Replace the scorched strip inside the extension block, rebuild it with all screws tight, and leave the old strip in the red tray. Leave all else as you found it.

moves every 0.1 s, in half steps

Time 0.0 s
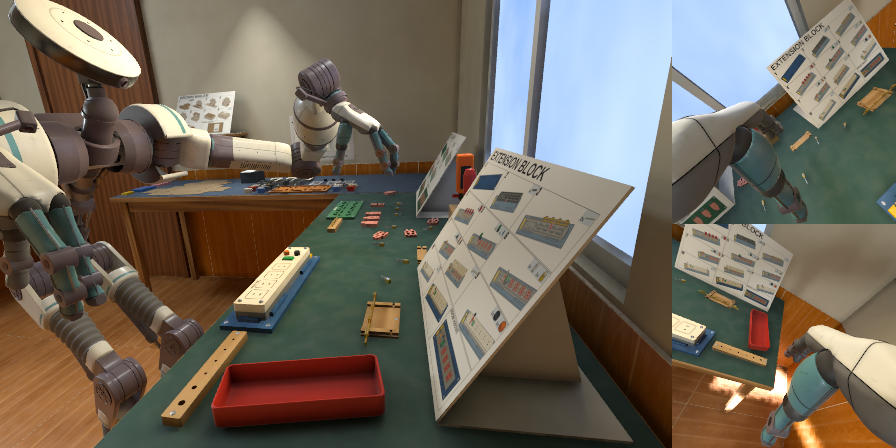C517 R416540338500600500591499458119t521486652i530630654m506630655e282456325 L514529467501600500409501542119t522514652i530370654m506370654e468532575

hold
B502497505
B506490518
B510483533
B512480539
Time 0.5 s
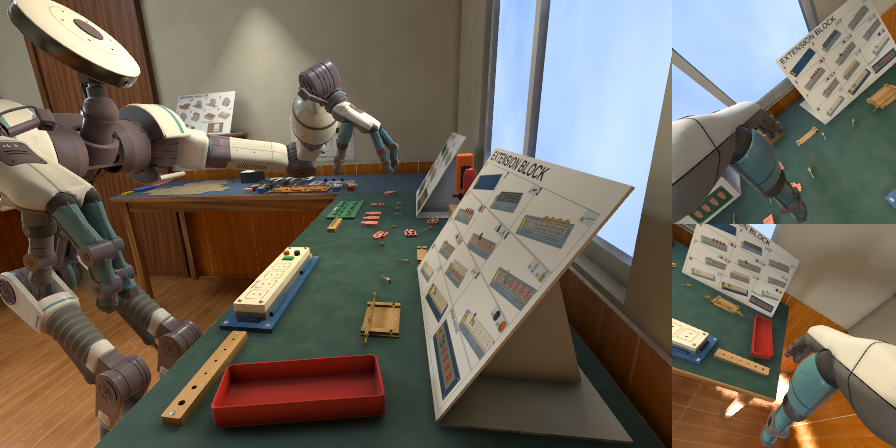C517 R426539339501600499593499464119t521486652i530630654m506630655e291456319 L516528475501600500407501536119t522514652i530370654m506370654e463532578

B511483533
B506490519
hold
hold
hold
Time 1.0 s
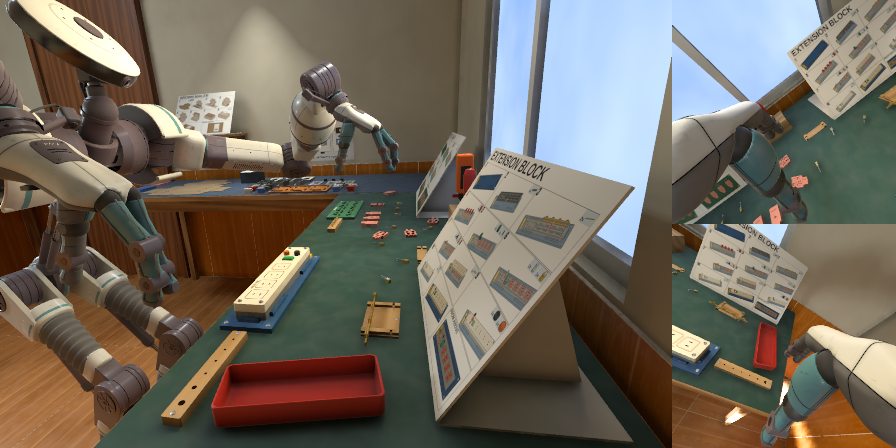C517 R433539341501600499595499469119t521486652i530630654m506630655e302456312 L516528480501600499405501532119t522514652i530370654m506370654e458532582

hold
hold
hold
hold
L516492503t500499500i500501500m500501500
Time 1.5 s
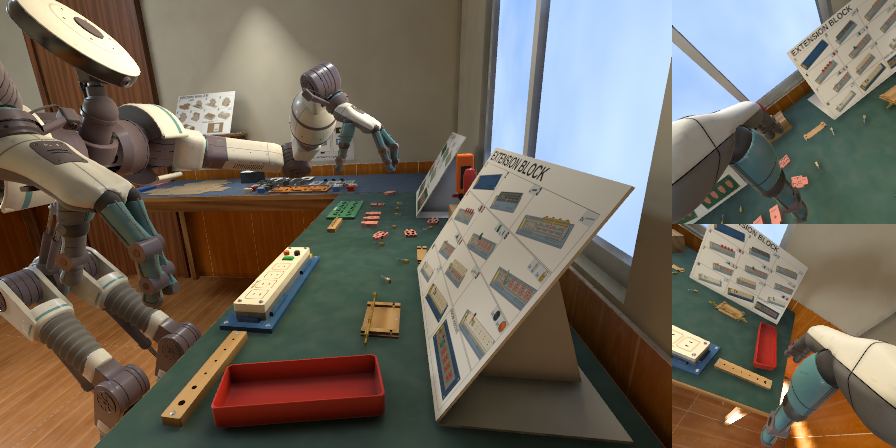C517 R434539340501600500595499469119t521486652i530630654m506630655e302456312 L517528480501600500405501532119t522514652i530370654m506370654e458532582

L537486506500498500500t500496501i500504501m500504500
L564478509500496500500t500493501i500507501m500508500
L583472511500496500500t500491501i500509501m500510500
L593466513500496500500t500490500i500510500m500511500
L595466514501494498500t500495500i500504500m500505500
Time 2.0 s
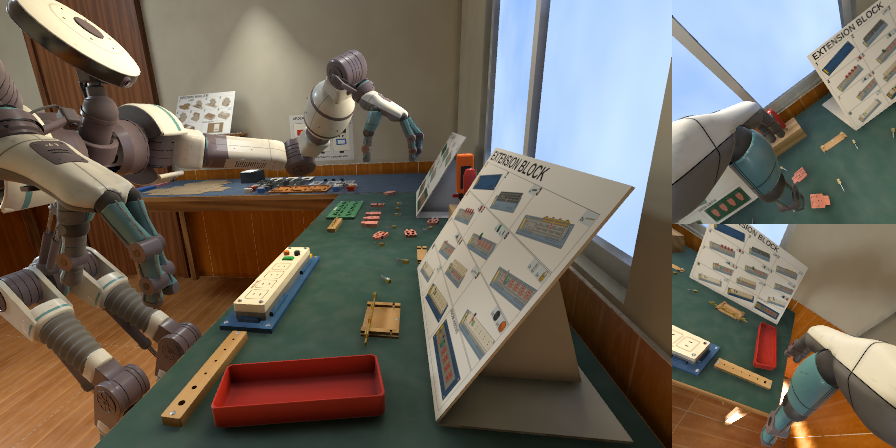C517 R434539340500600499595499469119t521486652i530630654m506630655e302456312 L537521483499600500404500528098t522502653i530383655m506382654e463529575

L596468515501494498500t499495500i500503500m500505500e524470465
L599472514t500496500m500501500
L600480516499496497500t500487501i500508501m500504500
L601488514499494497500t500498500i500501500m500502500
L601494514502494496500t500497500i500501500
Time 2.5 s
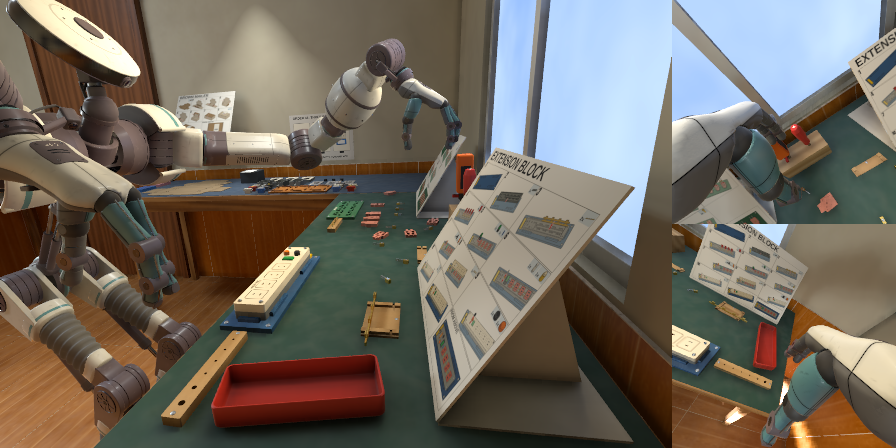C517 R434539340500600499595499469119t521486652i530630654m506630655e302456312 L563516487499600500403499524086t522493654i530387655m506386654e469522564

L601496514502494496500t500505499i500499499
L599500514502494496500t500503500
L595500514e518468451
L576500512500496496500e513472462
L553500508
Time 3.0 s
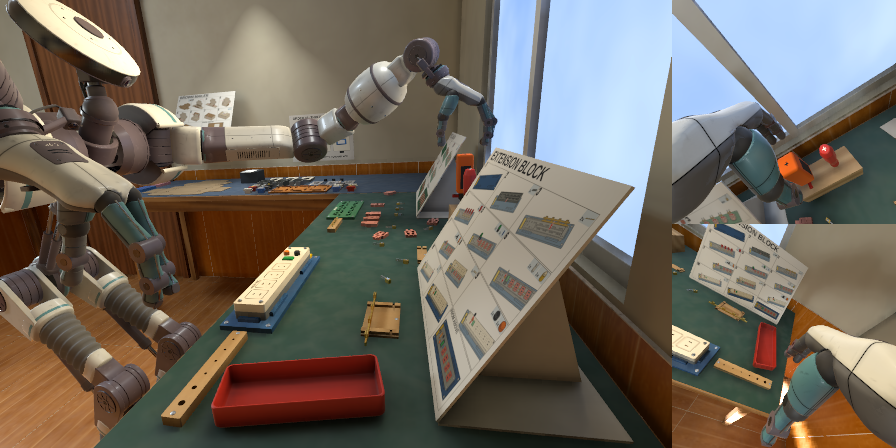C517 R434540340500600499595499469119t521486652i530630654m506630655e302456312 L586515490499600500402499520090t521497653i530387655m506386654e475514550

L527502503
hold
hold
hold
L500500500
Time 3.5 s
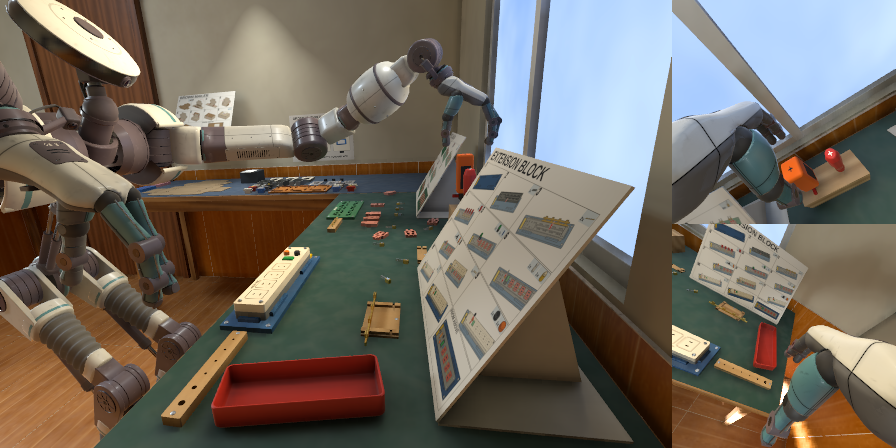C517 R434539340501600500595499469119t521486652i530630654m506630655e302456312 L589515491500600500402500520090t521497653i530387655m506386654e475513548

hold
hold
L498516504t500497500i500504500m500504500
L499532508502498501500t500494500i500507500m500507500
L500546509t500491500i500510500m500510500
L500550504t500489500i500511500m500511500
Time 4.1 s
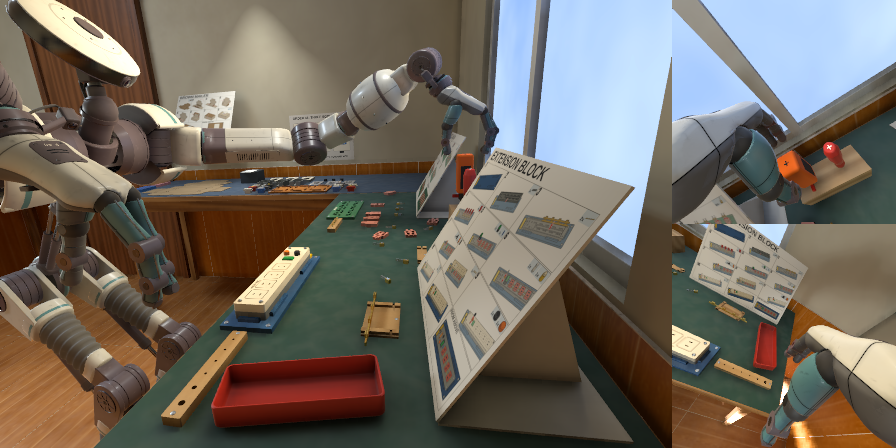C517 R434539340501600500595499469119t521486652i530630654m506630655e302456312 L588523492500600501402500519075t522490653i530396655m506395654e475517550

L499554502t500490500i500505500m500505500
L500552500t500497500i500505500m500505500
L500546500499500502500t500498500m500504500
L498538499t500502500i501500500m499500500
L498534499t500493500i500504500m500502500e495514511
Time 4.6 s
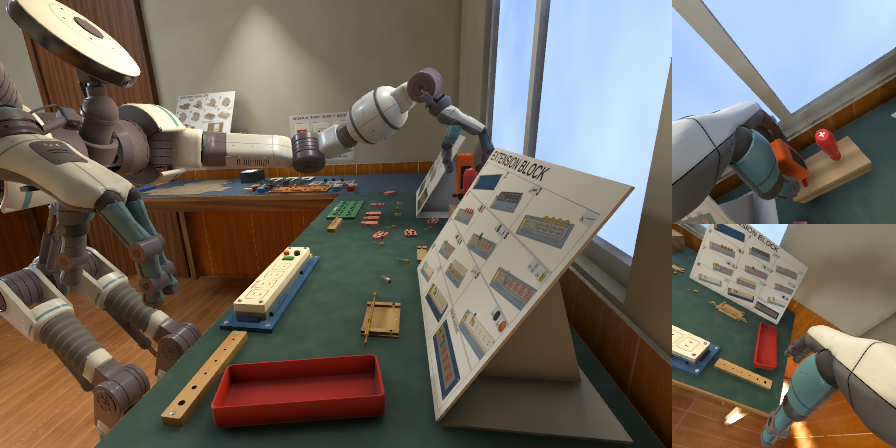C517 R434540340501600500595499469119t521486652i530630654m506630655e302456312 L588535492499600500402499519063t522484654i530401655m506401655e473524552

L500530500t500499500i500501500m500501500
L502516501t500498500i500502500
L500504500i500499500
hold
hold
Lt500498500i500502500m500502500
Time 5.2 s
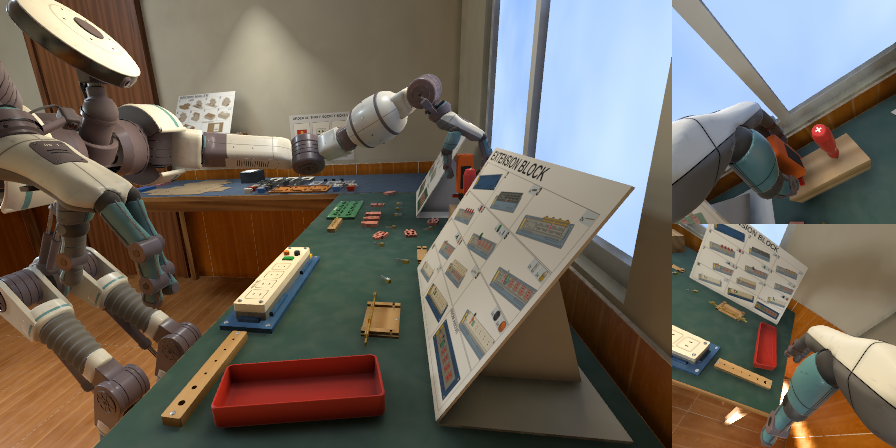C517 R434539340501600500595499469119t521486652i530630654m506630655e302457312 L588538492499600500402499519059t522482654i530403655m506402655e473526553

Lt500495500i500505500m500505500
Lm500505500
Lt500495500i500505500m500505500
Lt500496500i500505500m500505500
Lt500496500i500505500m500505500
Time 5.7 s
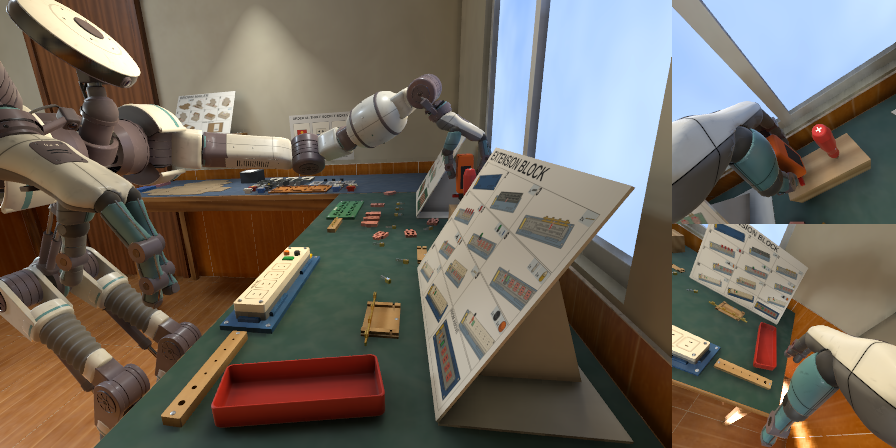C517 R434539340501600500595499469119t521486652i530630654m506630655e302457312 L588538492499600500402499519046t522476654i530410655m506409655e473526553

Lt500495500i500505500m500505500
Lt499495500i500505500m500505500
Lt499499500i500502500m500501500
Lt500489498i500506499m500503499
Lt502477494i500513496m500507497
Lt503469490i500519494m500510496
Lt503470491
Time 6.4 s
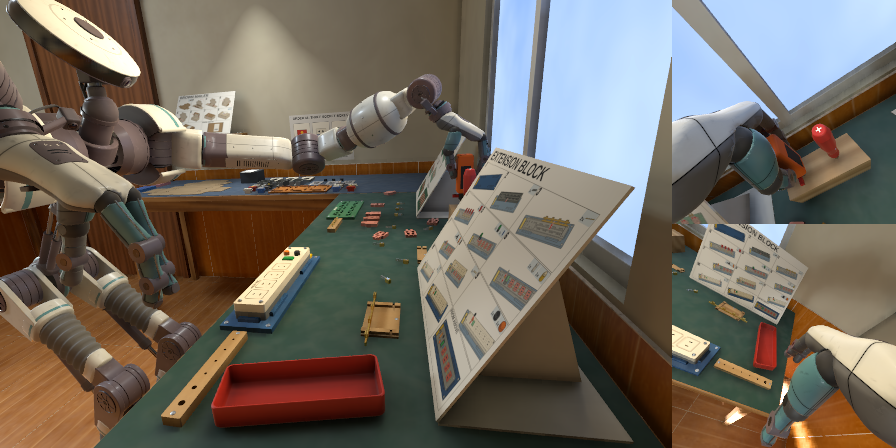C517 R434540340501600500595499469119t521486652i530630654m506630655e302457312 L588538492499600500402499519036t522470653i530414654m506414654e473526553

Lt503470491i499520495m500512497
hold
hold
hold
Rt500501501i500499501m500498500 L500480500
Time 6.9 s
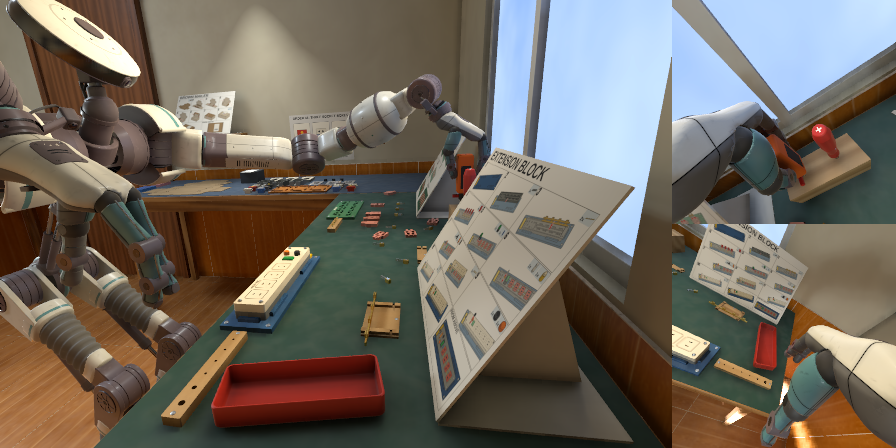C517 R434540340501600500595499469119t521486652i530630654m506630655e302457312 L588538492499600500402499519036t522471653i529415655m505414655e473526554

Rt500505501i500495501m500495500 L500460500
Rt500508501i500492501m500492500 L500438500
Rt500511501i500491500m500490500 L498428499
Rt500512501i500495499m500489500 L498426499
Ri500497498m500489500 L498434499
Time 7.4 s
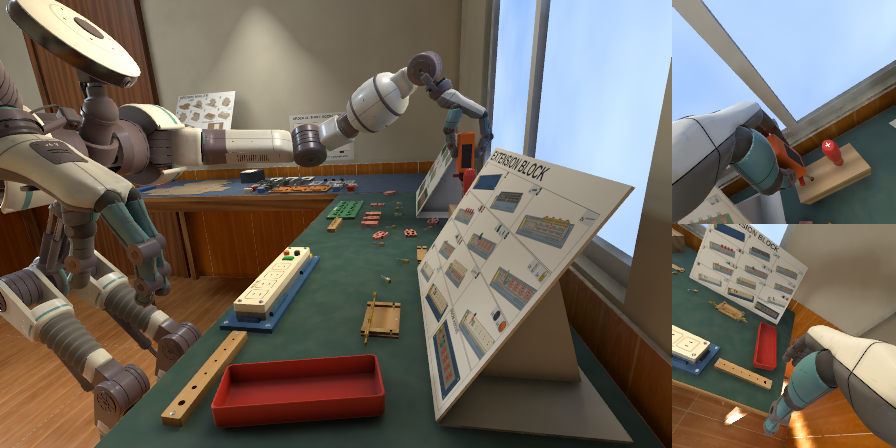C517 R434540340500600500595499469095t521501656i530616655m506617654e302456312 L588522492499600500402499519036t522471653i529415655m505414655e475518550

Ri500496499m500490500 L490448502
Rt500501498i500493499m500495500 L476462505497500501500e494486517
Rt500500499i500496500m500497500 L457472509496502500500e486502542
Rt500503500i500496500 L439478508493502501500
Rt500504500 L424486488489502504500
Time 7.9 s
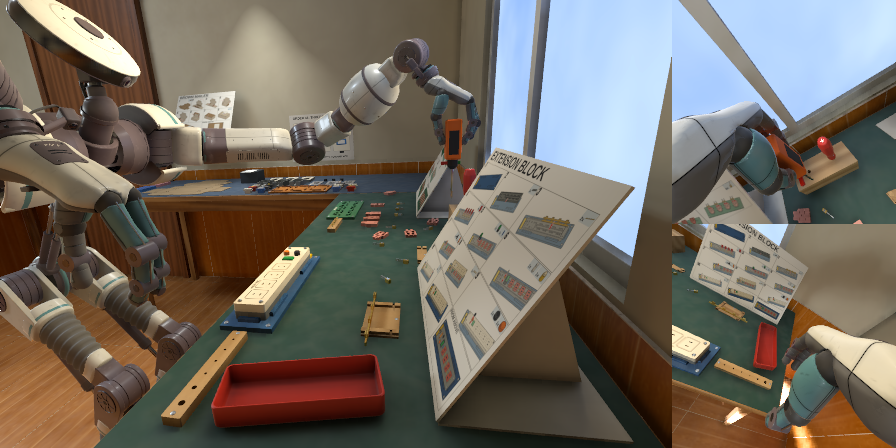C517 R434539340501600500595499469085t521504653i530610655m506609654e302456312 L578514493499600496402500520036t522471653i529415655m505414655e473517556

Rt500503500m500499500 L416490463487502505500
Rt500512500i500492500m500495500 L416498443487502505500
R502500501t500501500i500499500m500499500 L417500435489504506500e493524510
R510496511503500499500i500501500 L418500433489504506500e496520505
R521490527508500497500m500502500 L418500433487502505500e497520503
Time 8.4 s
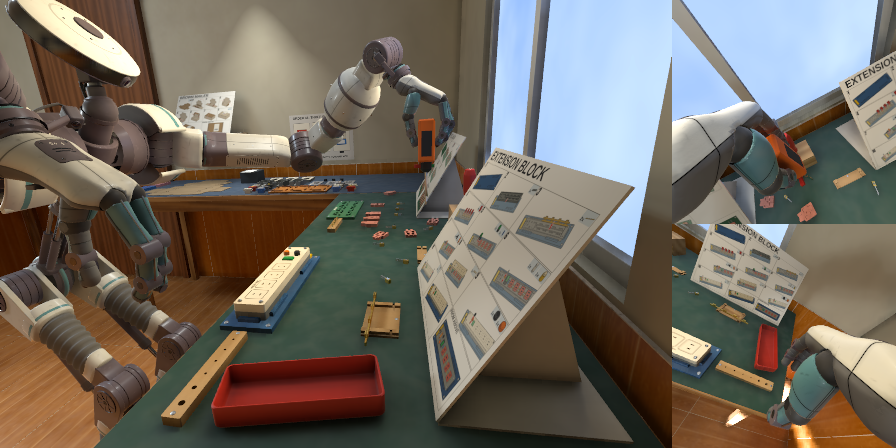C517 R435539342501600501595499469078t521509654i530607655m506607654e303456312 L555513477497599485403500522036t522471653i529415655m505414655e470524562

R537482545512498497500 L419502431487502505500
R552478560518496495500 L419502431487504505500
R559476568520498494500 L419500431487504505500
R560474571520498494500e562464512 L421502432489504506500
R560472571521498492500e562468512 L419500431489504506500t501470491i500520494m501511496
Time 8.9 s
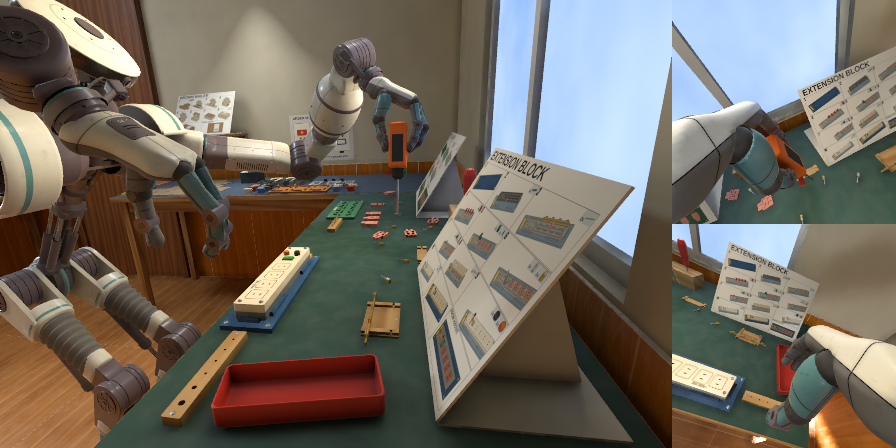C517 R450533360505598517596500471080t521507653i530608655m506608654e317448314 L534514458493597475403499525036t522471653i529415655m505414655e469531561

R560474571523498493500e561474512 L419500431487502505500
R559474568523498493500 L419500431487502505500
R559474570521496492500 L418502433487504505500
R560474571521496492500 L418500433487504505500
R560476571523498493500 L420500434488504503500e505518469
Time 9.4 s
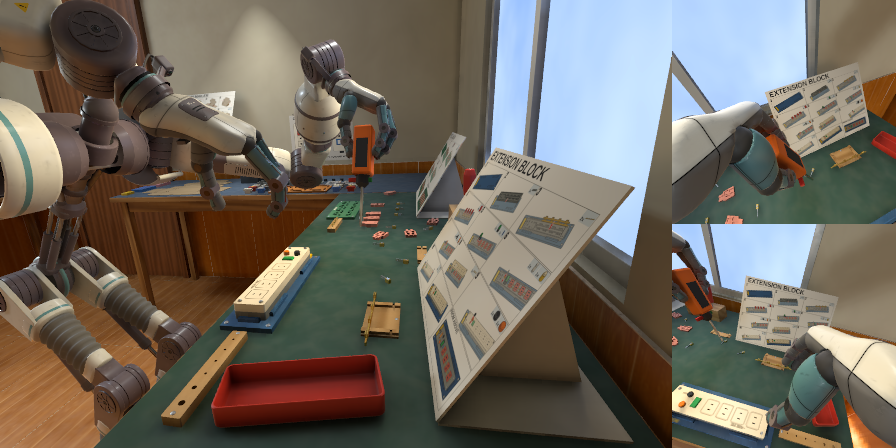C517 R466526380509593536597501474080t521507653i530608655m506608654e335442318 L512514439489593464404500527036t521471653i530415655m506414655e470537554

R560474571523498493500 L421502432488504503500e505518465
R560474571521498492500 L421500432489502506500e506518461
R559474568521498492500 L420500434489502506500
R557478565521498492500 L425500438488504503500
R545482551518500493500 L440500449490504502500
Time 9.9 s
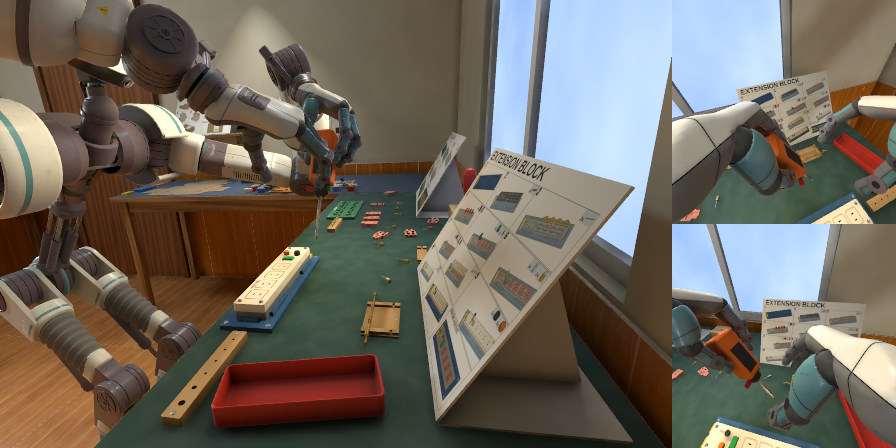C517 R481519399512584552597501476080t521507653i530608655m506608654e352439323 L491515421486588454405500530036t521471653i530415655m506414655e472543543

R530486535511500494500 L456500465495502502500
R514492517506500496500 L477498483497500503500
hold
Lt503470491
hold
hold
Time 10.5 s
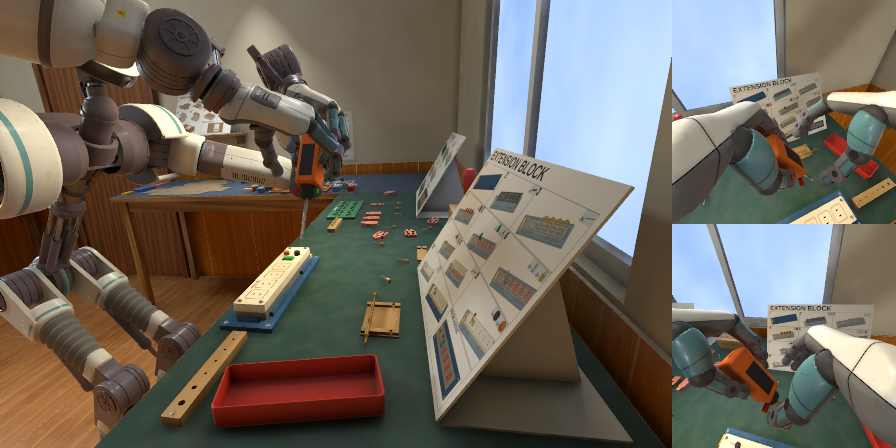C517 R484518402514582556597500476080t521507653i530608655m506608654e356439324 L487515418484587453405499530036t521471653i530415655m506414655e472544539

hold
hold
R499514508e509510495
R499528517e517522490
R501538522e525530487
R503538523502500501500e527532488
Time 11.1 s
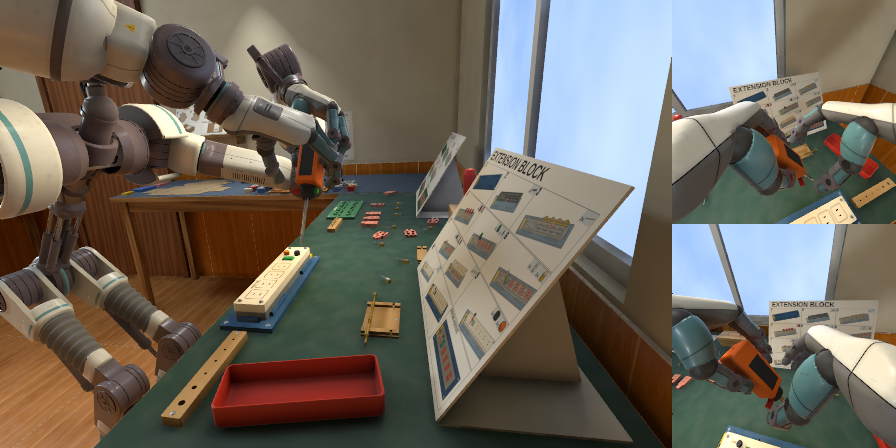C517 R484523405514582555597500476080t521507653i530608655m506608654e359442322 L487515418484587453405499530036t521471653i530415655m506414655e472544539

R504532521e525522494 L500498500
R503524517
R506514511
R506508505
R509504500e511508500 Lt504470491
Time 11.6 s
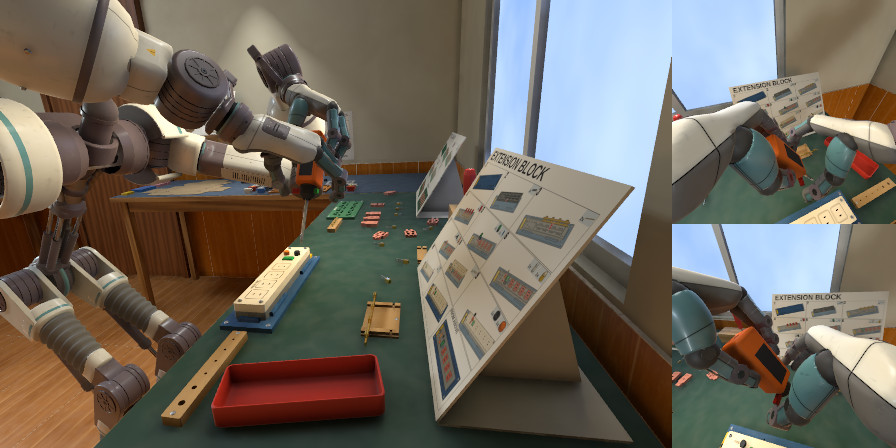C517 R486529409514582556597500476080t521507653i530608655m506608654e364446322 L487515418484587453405499530036t521471653i530415655m506414655e472544539

R512502497e508516492
R516500494e509524489
R514500493e509522491
R508500497t500502500e504512495
R503500499t500504500e503504499
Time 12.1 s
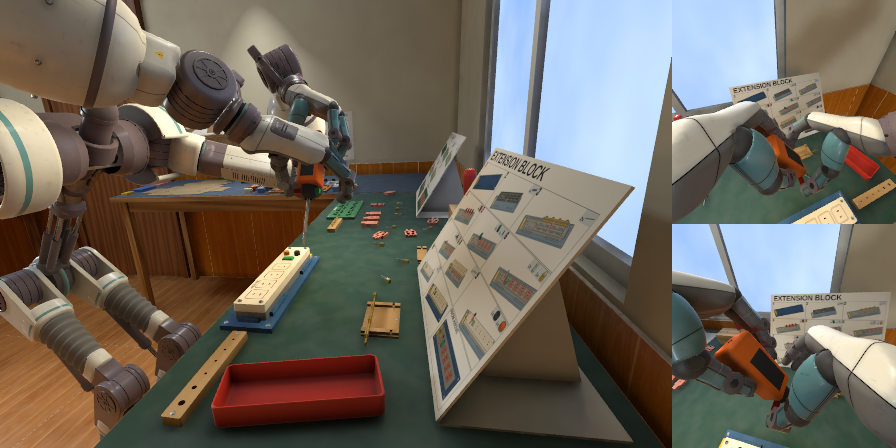C517 R489529408513582556597500476084t521504653i530608655m506608654e366450320 L488515418485587453404500530036t522471653i530415655m506414655e472544539

Rt500506500
Rt500506500
Rt500506500
Rt500501500
hold
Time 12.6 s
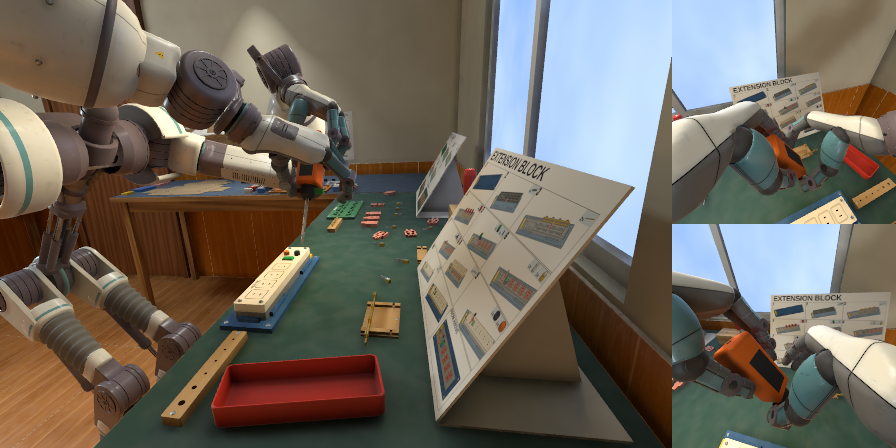C517 R489529408514582556597500476079t522509653i530608655m506608654e366450320 L487515418485587453405499530036t522471653i530415655m506414655e472544539

Rt500499500
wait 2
R493498501
R487498505
R486496502
R489494500
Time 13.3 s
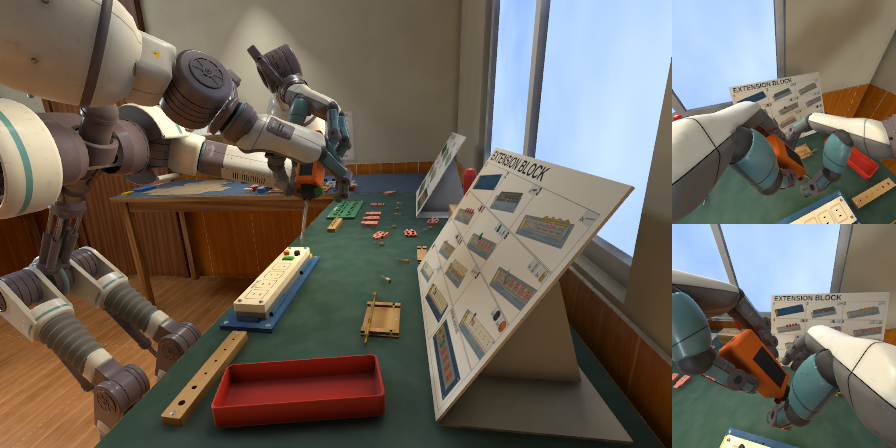C517 R487528408514582556597500476079t522508653i530608655m506608654e365450320 L487515418484587453405499530036t522471653i530415655m506414655e472544539

R493486490
R493474482
R489458466
R484450451497498501500 L496498498501502498500
R479468434497496501500 L486500487504504495500
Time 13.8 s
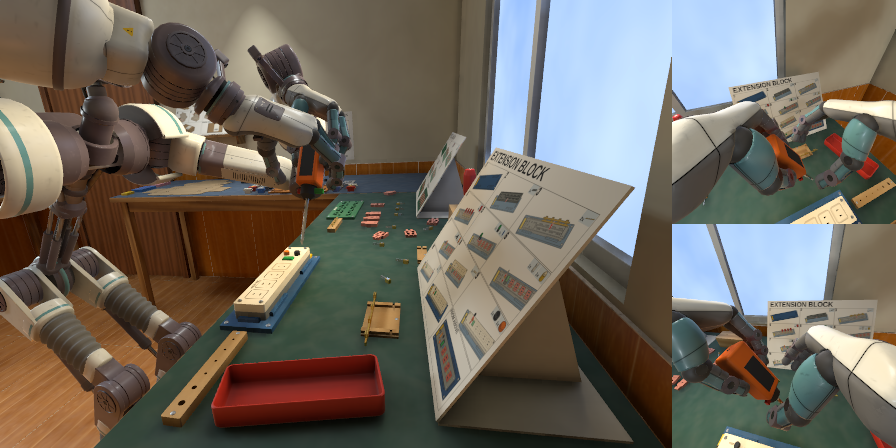C517 R484520401513582556597500476079t522508653i530608655m506608654e357450317 L487515418485587453405500530036t522471653i530415655m506414655e472544539

R476494421496494500500 L474502471510508493500
R475518408496492500500 L457504450517516490500
R473530403496492500500 L443506435523522488500
R471534404495492502500e447574461 L435506429525522487500e519452419
R471530404495492502500 L431506428526522485500e520428426
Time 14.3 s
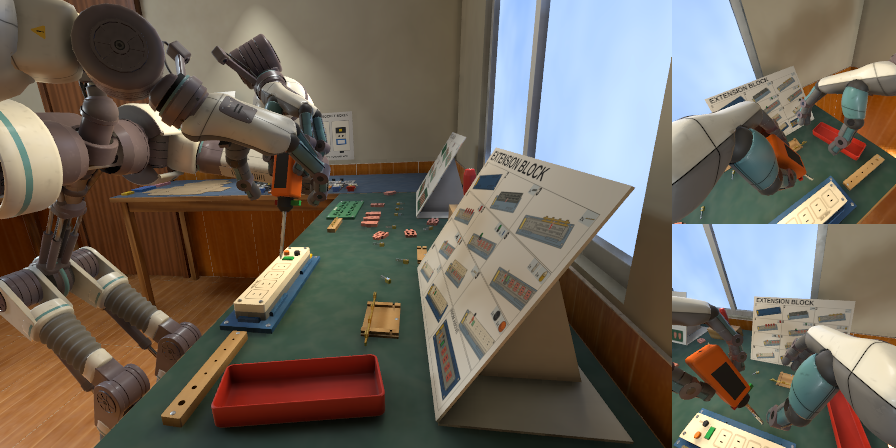C517 R477524377510584553598500483079t522508653i530608655m506608654e342466306 L475518405487594470410502544036t522471653i530415655m506414655e476537524

R471530404495490502500 L433506429526524485500e518414431
R472530405496490500500 L434506431525524487500e513408431
R472532406494492499500 L436506432524522486500e508410429
R472532405493492501500 L441508436521520487500e500430426
R472530405495492502500 L452510450517518490500e497440444
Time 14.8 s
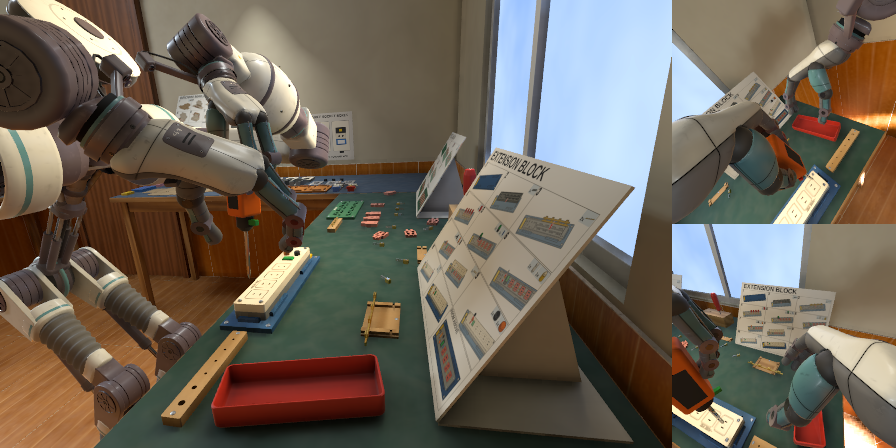C517 R470532351505587549600499491079t522508653i530608655m506608654e329481301 L458521387496600495421500562036t522471653i530415655m506414655e479514504

R472532405495492502500 L467514466511512494500e497446468
R472530406493492501500 L481520483506506496500e499472488
R472530406493492501500 L492526494e500504496
R473530407494492499500 L498516499500502500500e501510503
R475532410495492502500 L500506500e501506503
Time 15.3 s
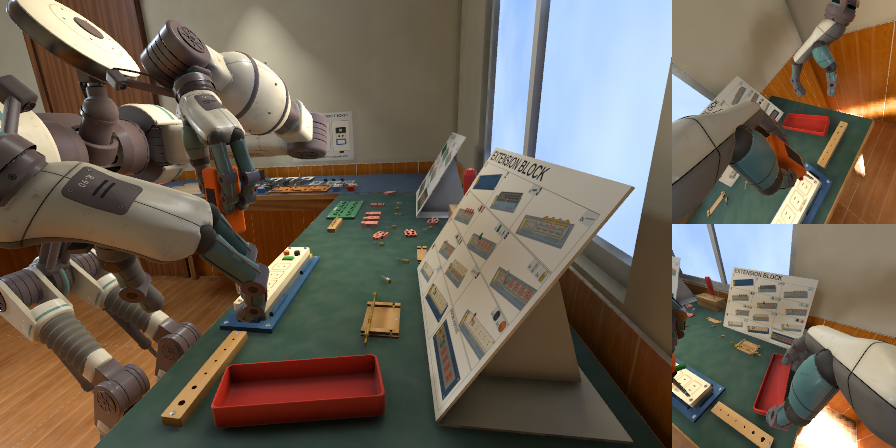C517 R462541325501589545600499499079t522508653i530608655m506608654e322490299 L454526383500600502426498567036t522471653i530415655m506414655e478509500

R480522427495494502500 Le500500500
R485514450497496501500
R492506474
hold
R500500500497500501500
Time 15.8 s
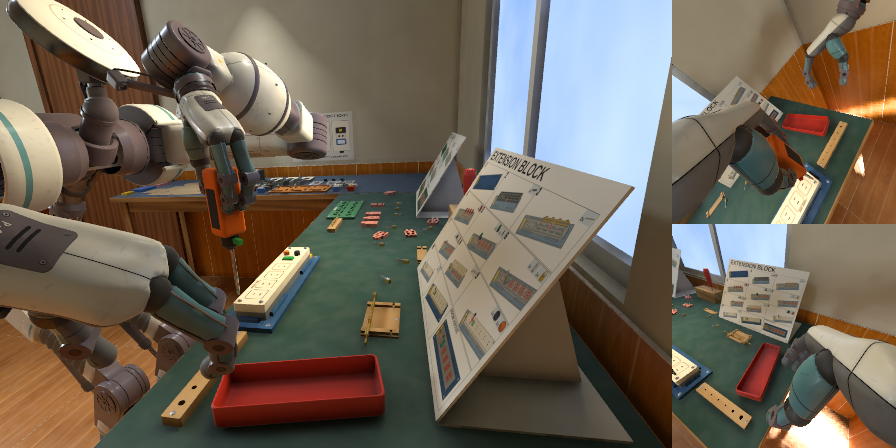C517 R458545313499590543600500502079t522508653i530608655m506608654e321492299 L454526383500600502426499567036t522471653i530415655m506414655e478509500

hold
hold
hold
hold
L499506502
L500514504501498503500
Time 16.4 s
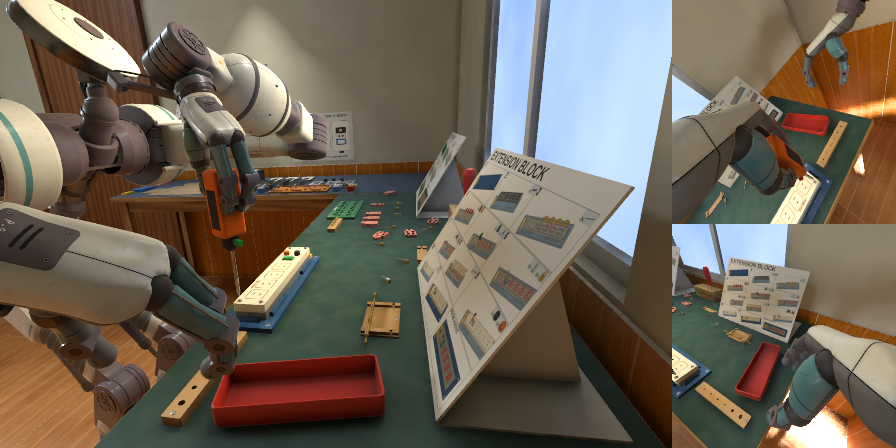C517 R458545313499591542600500502079t522508653i530608655m506608654e321492299 L453528383499600502426498567036t522471653i530415655m506414655e478509500

L500516504
L499514502
L497514501
L498512499
L500514500
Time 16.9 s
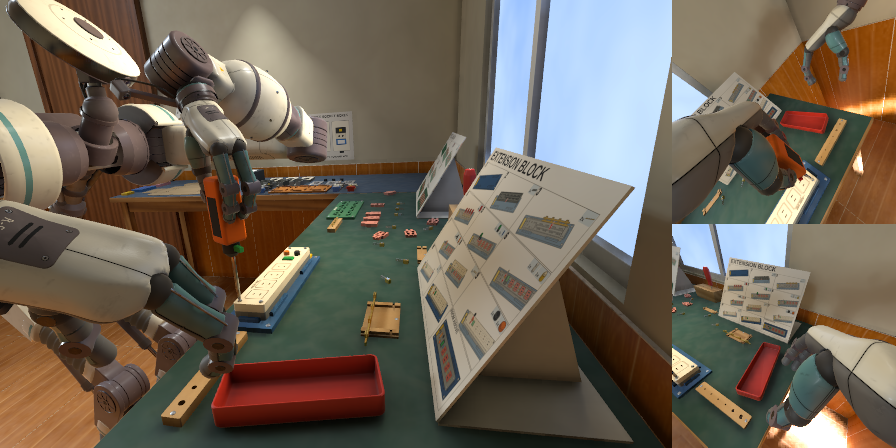C517 R458544313499591542600500502079t522508653i530608655m506608654e321492299 L453530383499600502425498566036t522471653i530415654m506414654e478512500

hold
hold
hold
hold
hold
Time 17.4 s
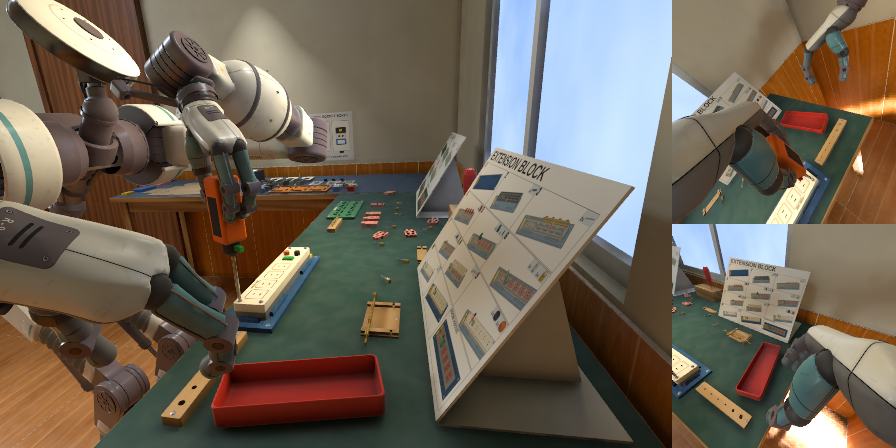C517 R458545313499591542600500502079t522508653i530608655m506608654e321492299 L453530383499600502425498566036t522471653i530415654m506415654e478512501

hold
hold
hold
Lt502470492m501511496
hold
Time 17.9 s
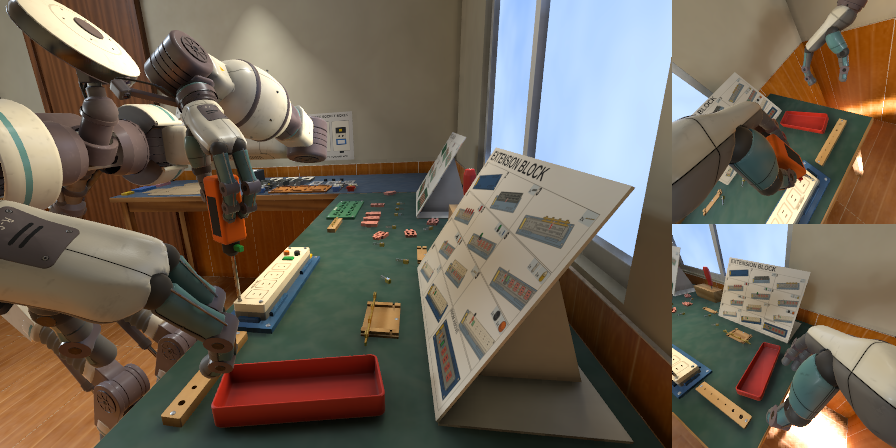C517 R458545313499591542600500502079t522508653i530608655m506608654e321492299 L453530383499600502425498566036t522471653i530415654m506415654e478512500

hold
hold
hold
hold
hold
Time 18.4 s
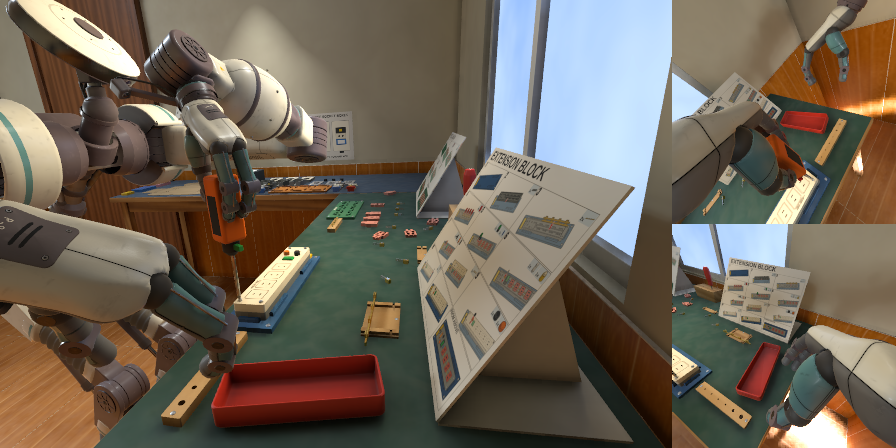C517 R458544313499591542600500502079t522508653i530608655m506608654e321492299 L453530383499600502425498566036t522471653i530415654m506415654e478512500

hold
hold
hold
hold
Lt503469491m500510497
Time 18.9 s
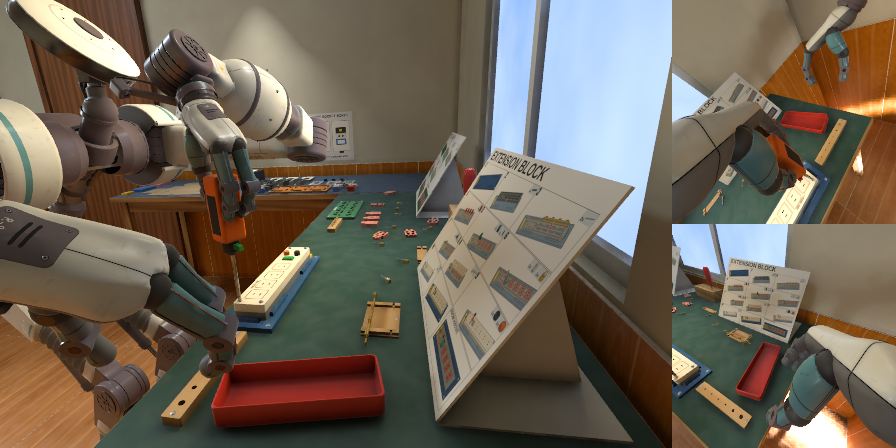C517 R458544313499591542600500502079t522508653i530608655m506608654e321492299 L453529383499600502425498566036t522471653i530415654m506415654e478511500

hold
hold
hold
hold
hold
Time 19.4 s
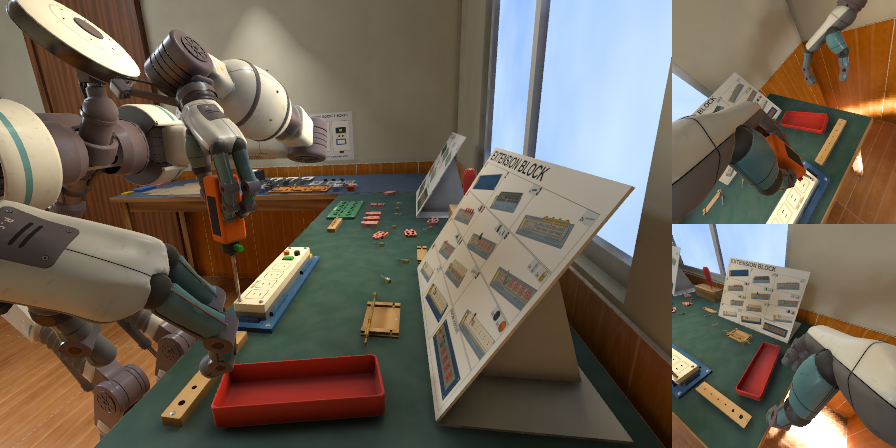C517 R458545313499591542600500502079t522508653i530608655m506608654e321492299 L453530383499600502425498566036t522471653i530415654m506415654e478512500

hold
hold
hold
hold
hold
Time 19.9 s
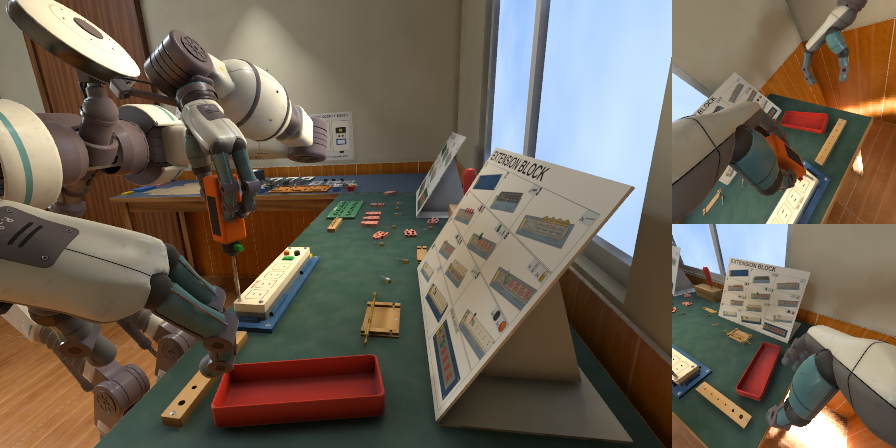C517 R458544313499591542600500502079t522508653i530608655m506608654e321492299 L453530383499600502425498566036t522471653i530415654m506415654e478512500

L502512501
L502508501
L501504498
L501500498
L500498500
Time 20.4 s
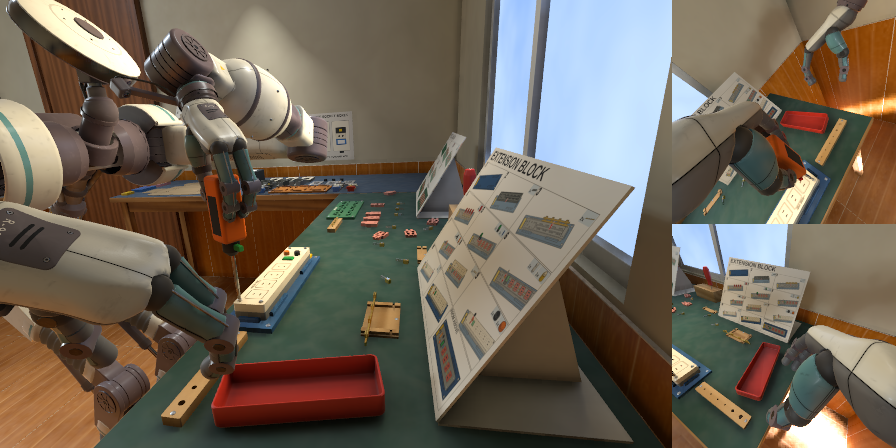C517 R459545313499591542600500502079t522508653i530608655m506608654e321492299 L453529383498600502425497566036t522471653i530415654m506414654e478511500

hold
hold
L500492500
L500486500e500486500
L500486500e500488500
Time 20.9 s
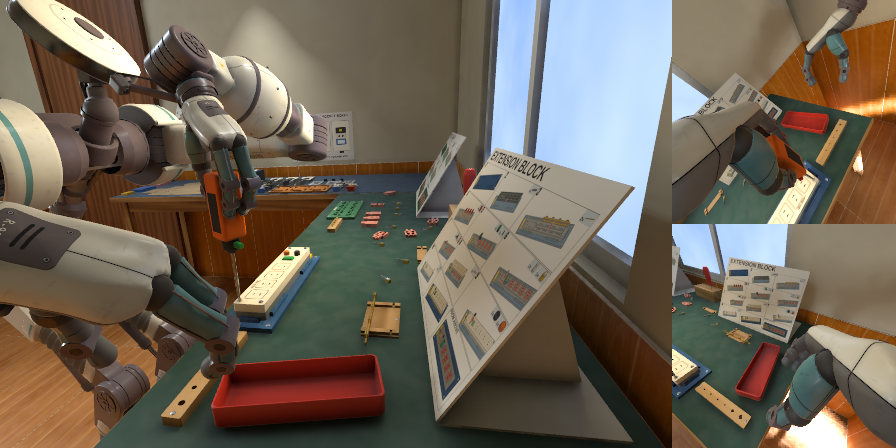C517 R459545313499591542600500502079t522508653i530608655m506608654e321492299 L454528383498600502425497566036t522471653i530415654m506414654e478510500

L500492500e500496500
L503498499e500500500
L507498499e501498503
L521498496e501498507
L536498492e501500507
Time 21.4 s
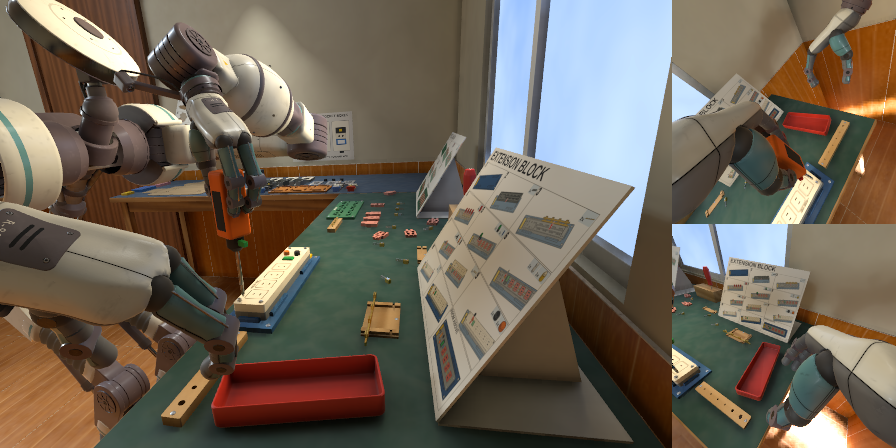C517 R459545313499591542600500502079t522508653i530608655m506608654e321492299 L457527383498600502425497566036t522471653i530415654m506414654e478510501

L543498491e501500507
L539500491e501502507
L522498495
hold
hold
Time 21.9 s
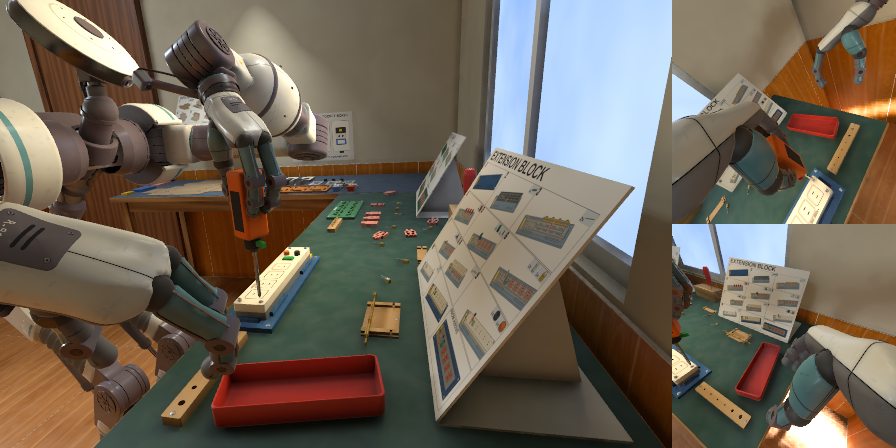C517 R459545313499591542600500502079t522508653i530608655m506608654e321492299 L463528381498600502425497566036t522471653i530415654m506414654e478510502

hold
hold
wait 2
L500504500
L500510500501500498500
L500512500
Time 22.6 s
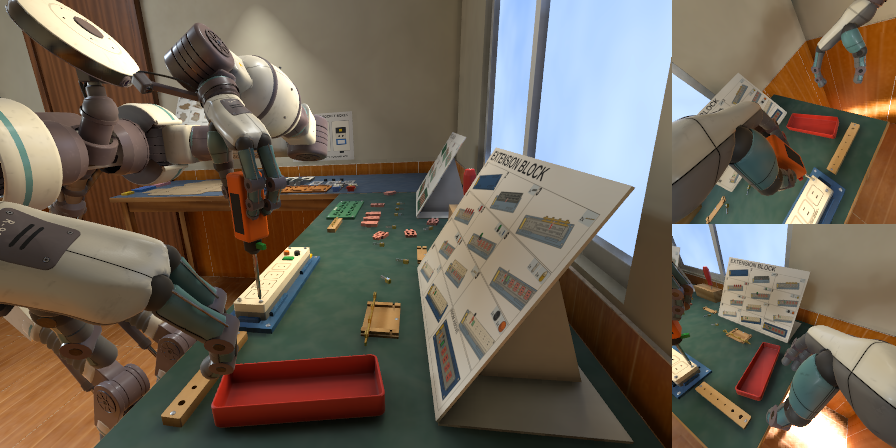C517 R459545313499591542600500502079t522508653i530608655m506608654e321492299 L463529381499600502425498566036t522471653i530415654m506414654e478510502

L500512500
L500512500
L500514500
hold
hold
